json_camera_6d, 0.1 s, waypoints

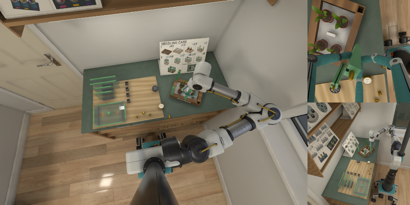R 254 -63 911, 1 34 94, -52 80 -29, 10, tips 0 -23 198, 4 4 196, -5 5 196. Base. Camera 1030, -1 -36 -93
{"arm": {"position": [0.254, -0.063, 0.911], "rotation": [0.852, 0.489, -0.187, -0.523, 0.802, -0.287], "gripper": 0.010, "thumb": [0.000, -0.023, 0.198], "index": [0.004, 0.004, 0.196], "middle": [-0.005, 0.005, 0.196]}, "base": [0.000, 0.000, 0.000]}

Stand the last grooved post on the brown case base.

{"arm": {"position": [0.334, -0.051, 0.914], "rotation": [0.898, 0.410, -0.160, -0.440, 0.849, -0.294], "gripper": 0.000, "thumb": [0.000, -0.006, 0.193], "index": [-0.009, -0.006, 0.189], "middle": [0.008, -0.005, 0.189]}, "base": [0.000, 0.000, 0.001]}
